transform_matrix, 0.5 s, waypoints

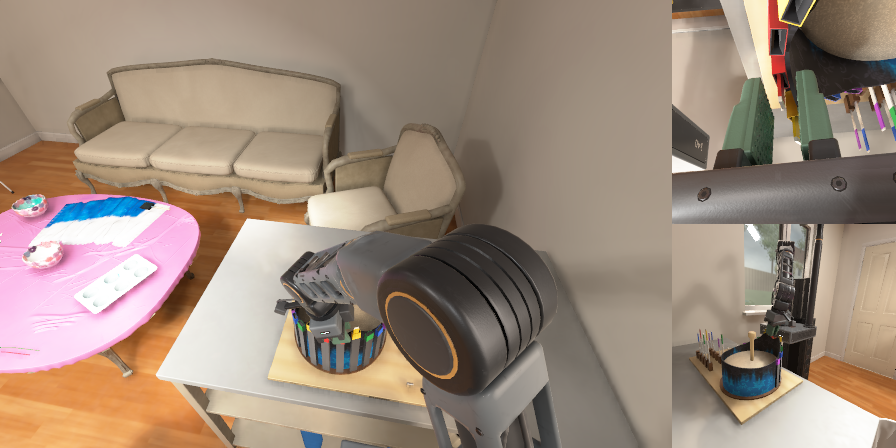R 360 226 969, 5 -31 -95, 99 13 1, 20. Base. Camera 23 180 1574, 74 12 -66, 16 -99 0
matrix: -0.122 0.991 0.047 0.360 0.941 0.131 -0.312 0.226 -0.316 0.006 -0.949 0.969; gripper: 0.020
base: 0.000 0.000 0.000

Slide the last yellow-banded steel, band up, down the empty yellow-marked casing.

matrix: -0.101 0.994 0.041 0.394 0.944 0.108 -0.313 0.214 -0.315 0.007 -0.949 1.031
